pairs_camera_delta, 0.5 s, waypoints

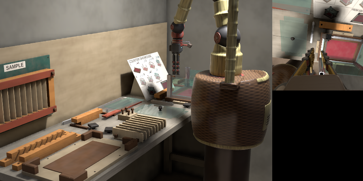R 257 -123 2461, 1 97 25, 35 -24 91, 26. Base. Camera 1556, -1 -97 -25

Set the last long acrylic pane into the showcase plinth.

position x=-103 y=+24 z=-10 rotation rx=-0.5 ry=-21.4 rz=-5.3 grip=+61
